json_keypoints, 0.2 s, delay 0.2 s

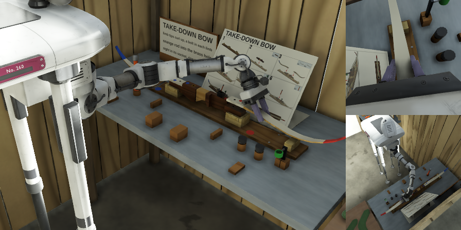R 859 -304 890, 0 -57 -82, -100 1 0, 37. Base. Camera -316 -922 1682, 62 58 -53, 69 -73 1
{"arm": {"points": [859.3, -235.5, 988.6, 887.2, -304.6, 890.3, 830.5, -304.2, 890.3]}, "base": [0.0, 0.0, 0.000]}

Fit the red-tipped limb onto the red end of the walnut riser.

{"arm": {"points": [859.5, -232.3, 968.9, 869.5, -301.4, 870.8, 849.5, -301.4, 870.8]}}
